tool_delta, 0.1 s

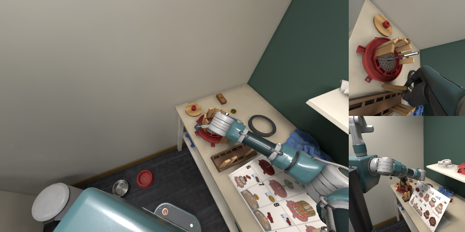R 269 597 340, 44 88 -18, 26 7 96, 0, tips 14 36 124, 16 56 125, 6 45 63, -10 41 57, -22 41 52. Base. Camera 763, 0 80 60, 100 0 0

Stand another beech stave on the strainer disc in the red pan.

R528515483506501517500t503513496i502486495m500500500r500502499l500501499 B500500500
